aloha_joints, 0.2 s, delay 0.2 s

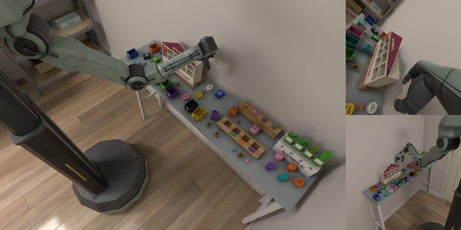R joints 27 43 72 39 -93 -84, 756 -199 203, 30 -13 -94, 48 87 4, 31, tips 20 21 149, 20 91 150, 8 52 89, -13 48 79. Torso joints 689. Base. Camera 72 -767 1008, 34 44 -83, 77 -63 -2
[0.471, 0.754, 1.248, 0.672, -1.620, -1.474, 0.27, 0.020, 0.021, 0.149, 0.020, 0.091, 0.150, 0.008, 0.052, 0.089, -0.013, 0.048, 0.079, 0.689, 0.000, 0.000, 0.000]

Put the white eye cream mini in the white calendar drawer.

[0.485, 0.764, 0.990, 0.606, -1.380, -1.476, 0.27, 0.020, 0.021, 0.149, 0.020, 0.091, 0.150, 0.008, 0.052, 0.089, -0.013, 0.048, 0.080, 0.689, 0.000, 0.000, 0.000]
